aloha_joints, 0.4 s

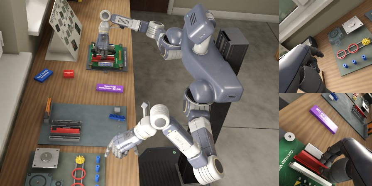R joints 83 78 -75 68 107 -99 -95, 401 -475 73, 6 -8 -100, 14 99 -7, 2, tips 15 38 124, 24 55 125, 6 55 125, -10 41 57, -22 41 52. L joints 80 83 -47 103 80 -97 15, 431 395 251, 1 1 -100, -100 0 -1, 72, tips 15 13 123, 15 -106 123, 6 -43 74, -10 -40 66, -21 -39 59. Torso joints 463. Base. Camera 629 1199 1293, -21 -72 -66, -98 18 11
[1.403, 1.450, -0.828, 1.791, 1.389, -1.697, 0.258, 0.75, 0.015, 0.013, 0.123, 0.015, -0.106, 0.123, 0.006, -0.043, 0.074, -0.010, -0.040, 0.066, -0.021, -0.039, 0.059, 1.444, 1.361, -1.313, 1.191, 1.864, -1.733, -1.661, 0.02, 0.015, 0.038, 0.124, 0.024, 0.055, 0.125, 0.006, 0.055, 0.125, -0.010, 0.041, 0.057, -0.022, 0.041, 0.052, 0.463, 0.000, 0.000, 0.000]

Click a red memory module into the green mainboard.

[1.404, 1.451, -0.828, 1.791, 1.390, -1.697, 0.258, 0.75, 0.015, 0.012, 0.123, 0.015, -0.106, 0.124, 0.006, -0.043, 0.074, -0.010, -0.040, 0.066, -0.021, -0.039, 0.059, 1.477, 1.345, -1.303, 1.229, 1.855, -1.712, -1.675, 0.00, 0.017, 0.055, 0.118, 0.022, 0.047, 0.122, 0.005, 0.046, 0.121, -0.010, 0.042, 0.056, -0.021, 0.041, 0.052, 0.463, 0.000, 0.000, 0.000]
